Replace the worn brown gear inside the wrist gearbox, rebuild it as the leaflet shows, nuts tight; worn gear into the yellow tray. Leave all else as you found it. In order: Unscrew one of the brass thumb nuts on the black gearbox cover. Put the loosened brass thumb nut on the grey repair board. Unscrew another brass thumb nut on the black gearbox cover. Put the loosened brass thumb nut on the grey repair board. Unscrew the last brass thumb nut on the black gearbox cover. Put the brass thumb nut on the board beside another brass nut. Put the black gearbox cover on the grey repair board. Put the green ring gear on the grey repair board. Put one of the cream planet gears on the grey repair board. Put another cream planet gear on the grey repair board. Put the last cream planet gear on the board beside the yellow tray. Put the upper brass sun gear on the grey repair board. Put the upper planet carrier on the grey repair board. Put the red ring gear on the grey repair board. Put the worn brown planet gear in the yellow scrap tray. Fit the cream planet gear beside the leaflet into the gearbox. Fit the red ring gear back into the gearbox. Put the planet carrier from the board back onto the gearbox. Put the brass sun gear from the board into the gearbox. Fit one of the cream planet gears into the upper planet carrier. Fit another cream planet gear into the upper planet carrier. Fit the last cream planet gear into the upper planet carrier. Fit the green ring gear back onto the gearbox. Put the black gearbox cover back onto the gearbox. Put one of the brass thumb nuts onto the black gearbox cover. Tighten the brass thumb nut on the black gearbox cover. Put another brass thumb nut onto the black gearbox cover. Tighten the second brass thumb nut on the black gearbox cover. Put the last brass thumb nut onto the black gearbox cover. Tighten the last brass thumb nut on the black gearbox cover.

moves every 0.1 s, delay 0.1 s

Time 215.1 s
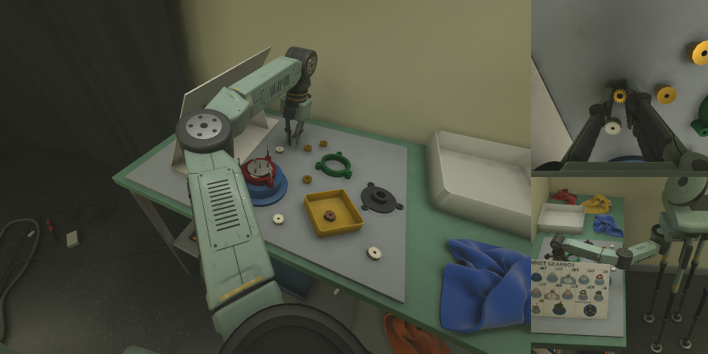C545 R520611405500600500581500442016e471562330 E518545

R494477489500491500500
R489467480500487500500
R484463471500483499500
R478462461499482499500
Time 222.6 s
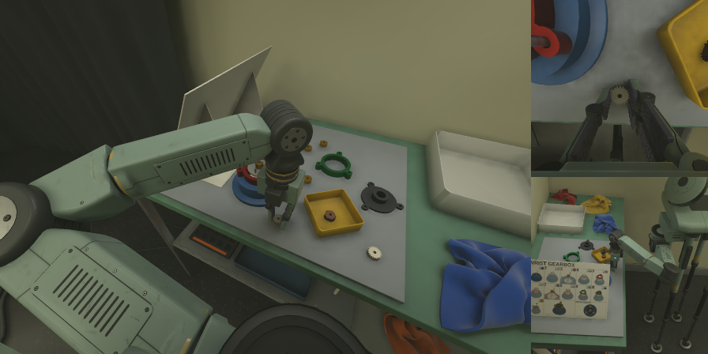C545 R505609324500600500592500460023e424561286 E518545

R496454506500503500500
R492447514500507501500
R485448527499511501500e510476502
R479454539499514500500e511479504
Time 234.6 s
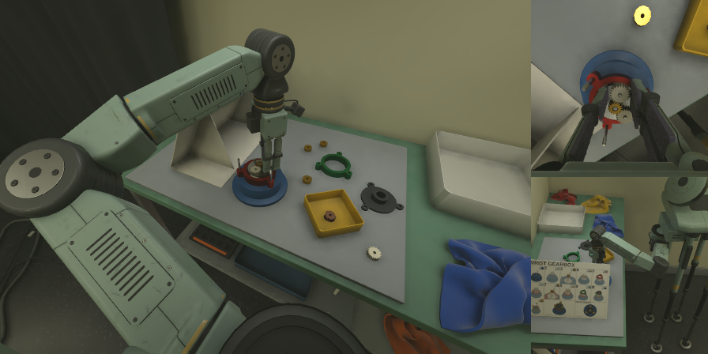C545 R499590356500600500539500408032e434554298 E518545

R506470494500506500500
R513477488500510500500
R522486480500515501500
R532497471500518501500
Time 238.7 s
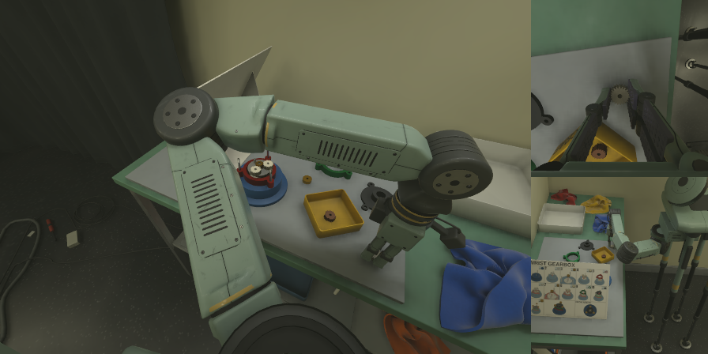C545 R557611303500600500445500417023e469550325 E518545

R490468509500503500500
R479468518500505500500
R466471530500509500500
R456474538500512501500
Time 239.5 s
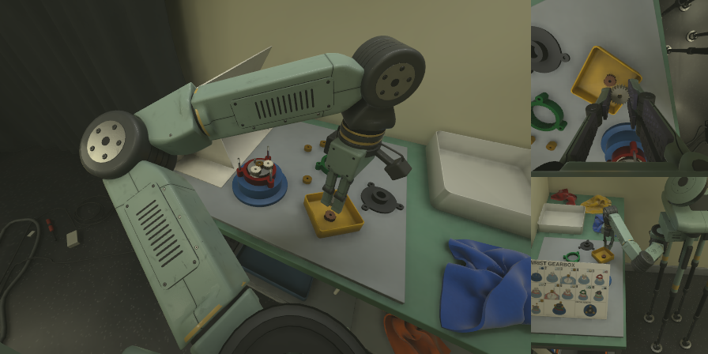C545 R532589324501600499427500432023e446553312 E518545

R451489543501513501500e479491471
R450492543501514501500e483497478
R450497542501514501500e487496481
R454503540500513501500e490500487
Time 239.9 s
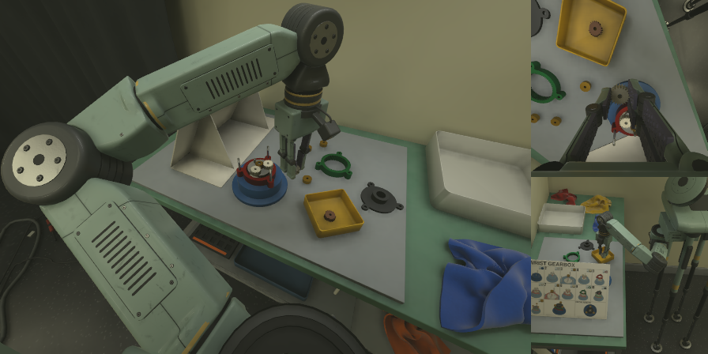C545 R511583342501600500415500447023e436551300 E518545

R460509535501513501500e492508494
R467514528501513501500e494506495
R477514520501511501500e496499493
R486511512501507501500e498497495
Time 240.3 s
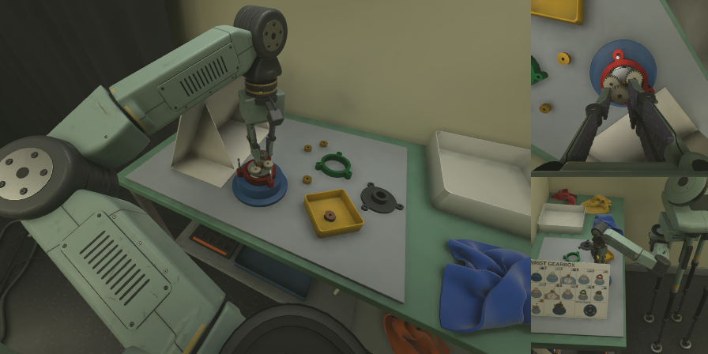C545 R493587358500600499406500467023e433552296 E518545

R494506506501504500500e498501498
R498502502
hold
hold
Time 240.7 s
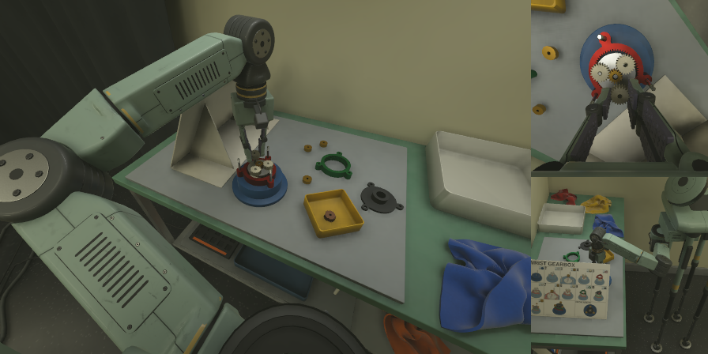C545 R490589360500600500404500472023e432553295 E518545

hold
R500502500
R500503499500499500500
R500503499
R500503500
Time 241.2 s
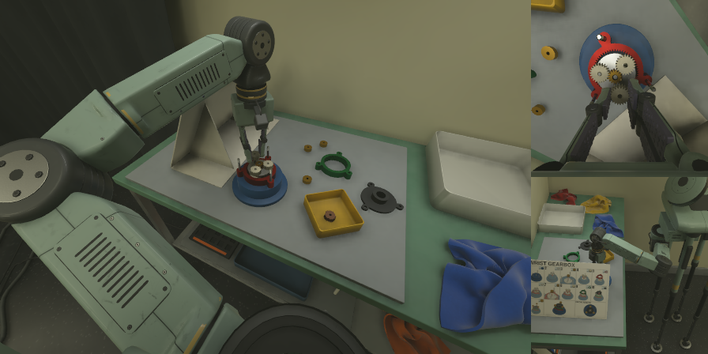C545 R490590360500600500404500471023e432553295 E518545

R500504500
R500504500
R500504500
R500504500
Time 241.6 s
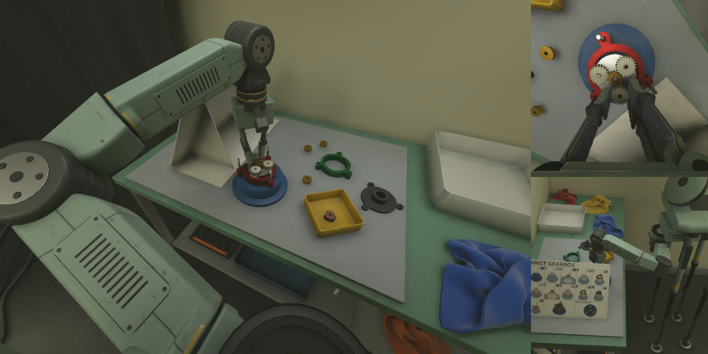C545 R490591360500600500404500471023e432554295 E518545

R500505500
R500505500
R500505500
R500504500
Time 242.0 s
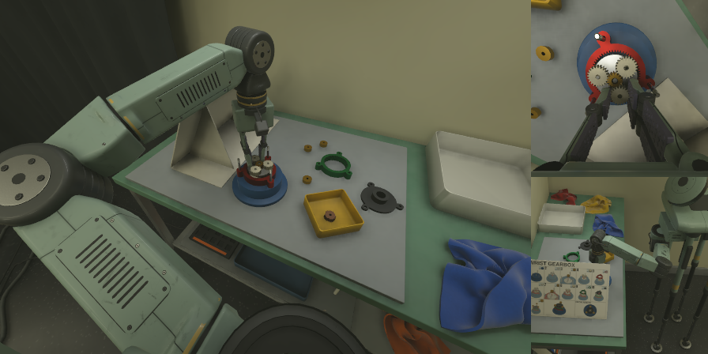C545 R490594360500600500404500471023e431555295 E518545

R500503500
hold
hold
R500501500500500500510
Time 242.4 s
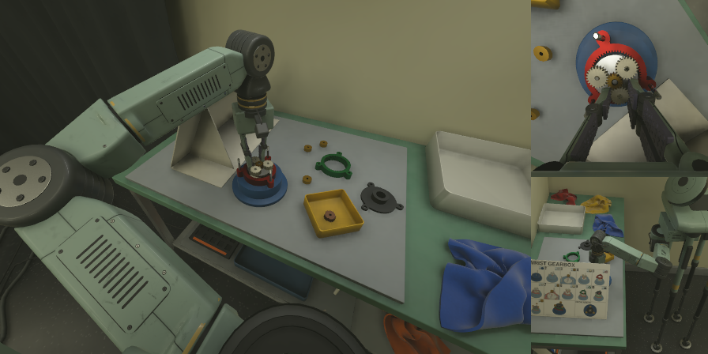C545 R490594360500600500404500471023e431555295 E518545

R500501500500500500509
hold
hold
R500494500
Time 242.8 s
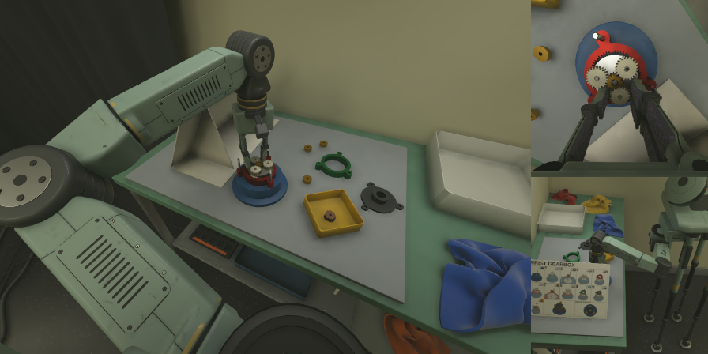C545 R490595360500600500404500471033e431555295 E518545

R500485500
R500478500
R500476500
R506478502500498500540
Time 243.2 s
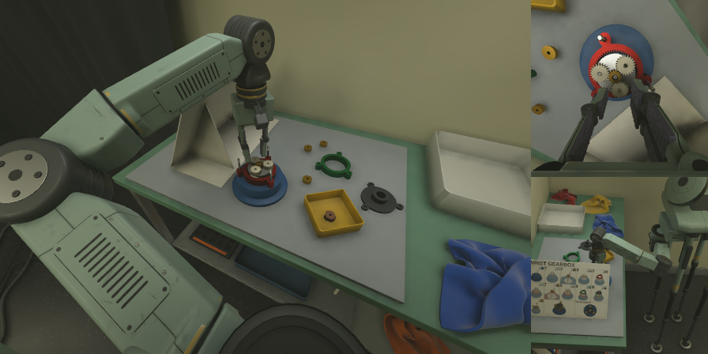C545 R490588360500600500404500471033e432553295 E518545

R515482504500494500540
R528488507499490500540
R539495510499486500540
R546502512500483500540
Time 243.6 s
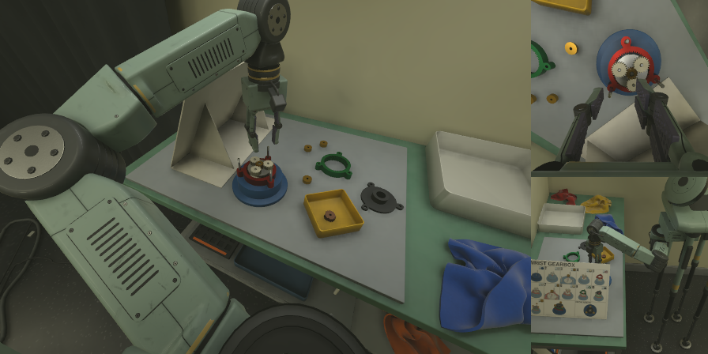C545 R501581363500600499409500458055e440546302 E518545

R549507512501481500540
R548513512501482500540
R547518512500482500540e530502527
R548524513500482500537e530512530
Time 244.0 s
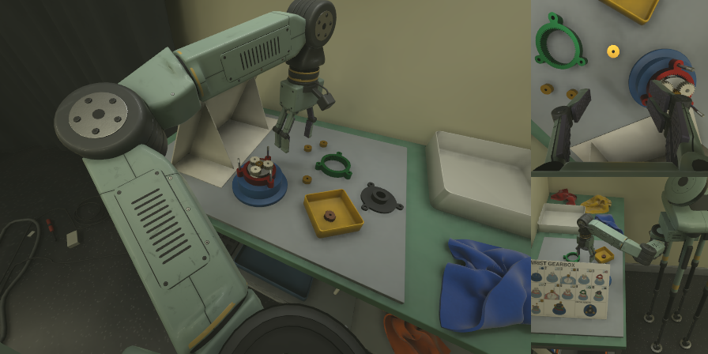C545 R522586368500600499424499434090e454544313 E518545

R548528513501482500500e531513528
R548529512501482500500
R547527512501482499500
R542523511501484499500
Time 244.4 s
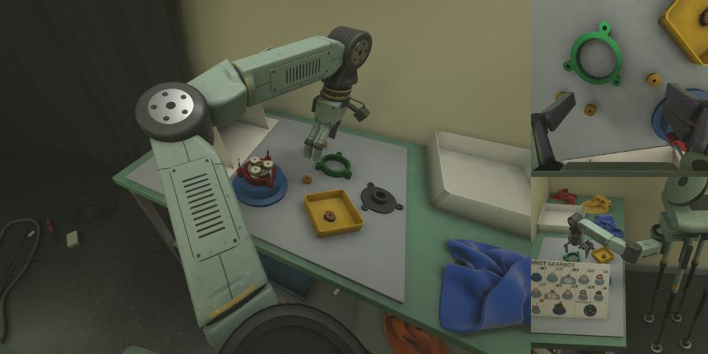C545 R543598374499600499445499416118e469548324 E518545

R532517508501488499500
R520511505501493499500
R508505503
hold
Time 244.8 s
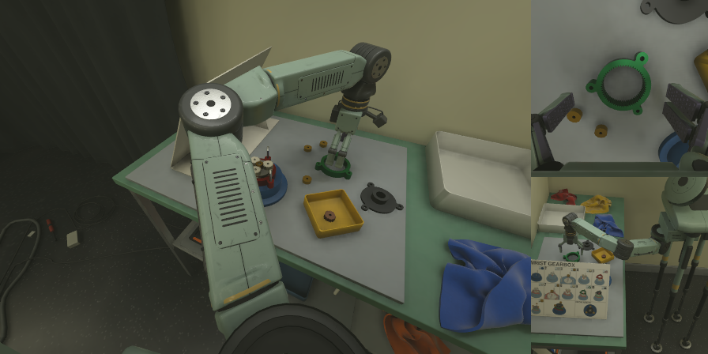C545 R553603376500600500456500410118e477550328 E518545

R500500500500500500500
hold
hold
R500508500
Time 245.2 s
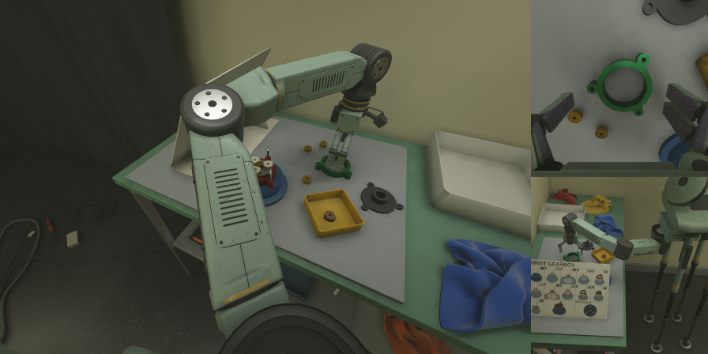C545 R553603376500600500456500410118e477550328 E518545

R500516500
R500520500
R500520500
R500516500
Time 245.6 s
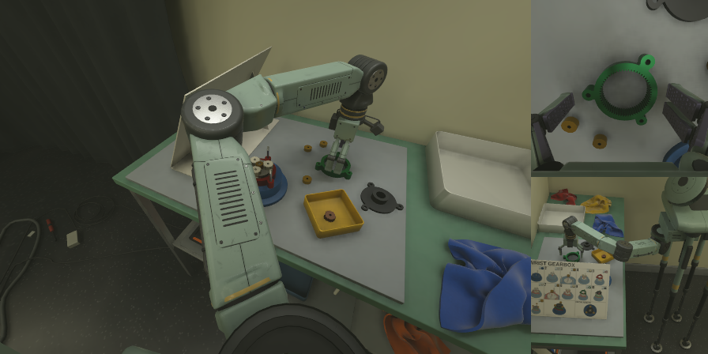C545 R553611376500600500456500410118e476554329 E518545

R500512500
hold
hold
R500500500500500500478
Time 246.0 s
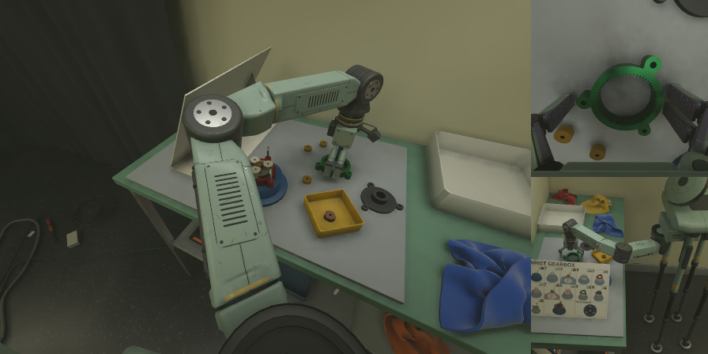C545 R553614376500600500456500410118e476555330 E518545

hold
hold
hold
hold
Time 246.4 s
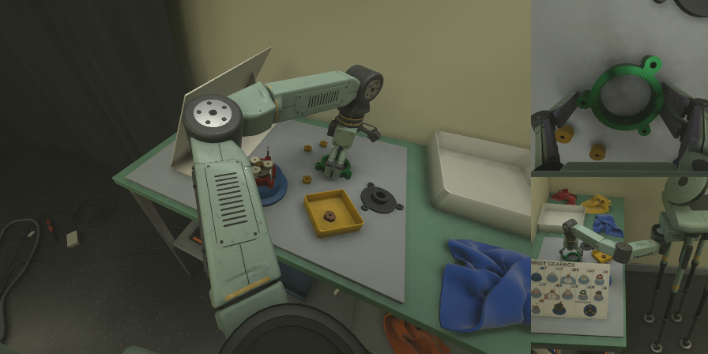C545 R553614376500600500456500410106e476555330 E518545

hold
hold
hold
hold
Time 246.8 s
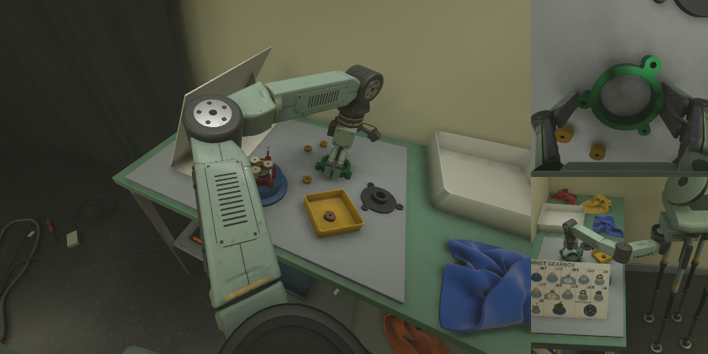C545 R553614376500600500456500410106e476555330 E518545

hold
R495488498
R488474496
R477463493
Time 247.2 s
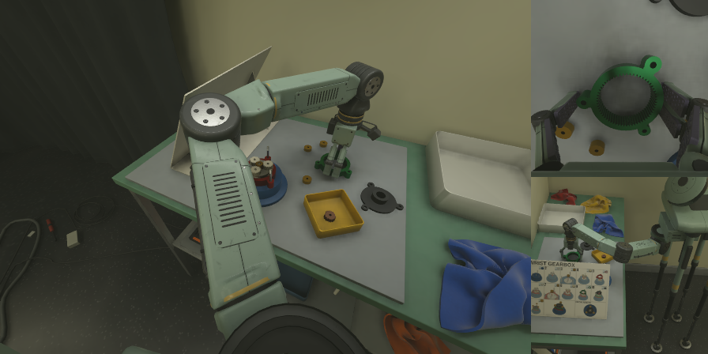C545 R551609375500600500456500410106e474553328 E518545

R467460489
R456462486e465487477
R446464483e459497476
R440467481e456500472
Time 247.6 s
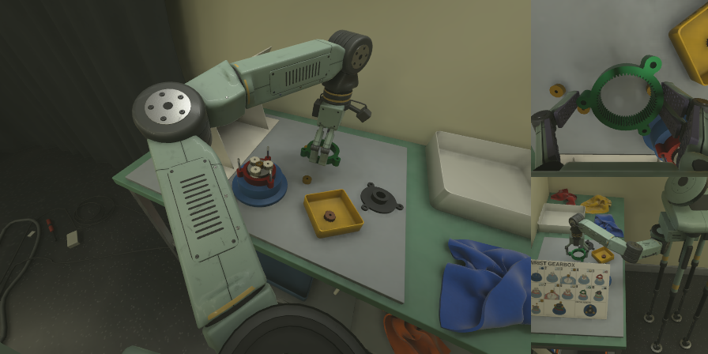C545 R533593369500600501456501410106e459547319 E518545

R440472481
R441480481
R443489481
R450498484e469501466
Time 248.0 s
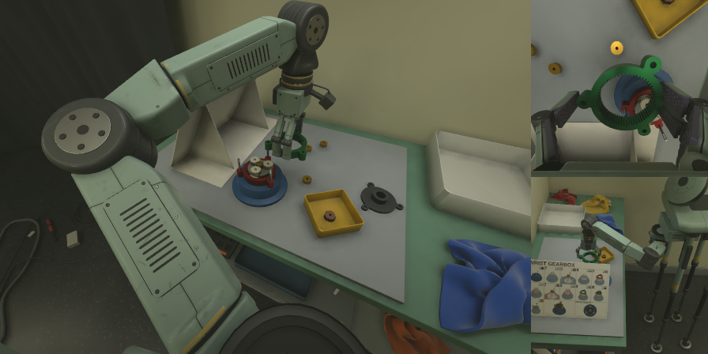C545 R510584362500600501456501410106e446547308 E518545

R462504488e477499471
R474507492
R484507495
R492505498
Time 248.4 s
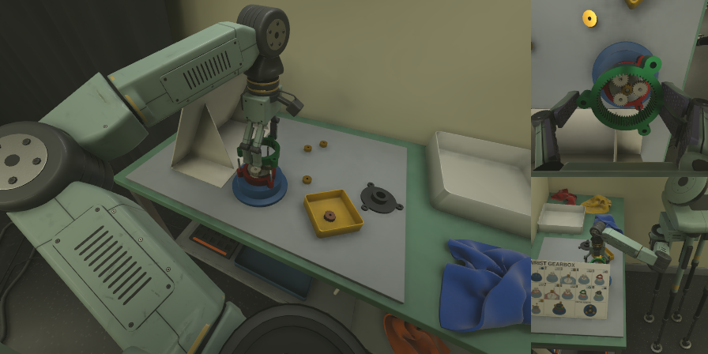C545 R495586357500600500456500410106e434548295 E518545

hold
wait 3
R500500500
R501502500
R501504500
